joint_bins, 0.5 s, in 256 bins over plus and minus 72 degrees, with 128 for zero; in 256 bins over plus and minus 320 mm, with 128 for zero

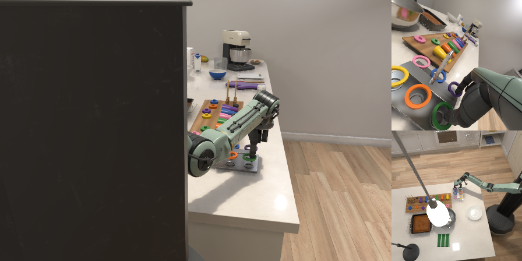R joints 82 48 59 21 -75 -34, 270 -737 63, 1 0 -100, 67 -74 1, 31, tips 26 23 149, 22 92 150, 8 53 78, -14 51 69. Torso joints 672. Base. Camera -439 104 588, 73 -57 -38, -62 -79 0

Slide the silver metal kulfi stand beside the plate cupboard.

128 128 130 128 126 129 90 126 128 128 127 129 128 128 128 131 128 127 130 128 128 128 128
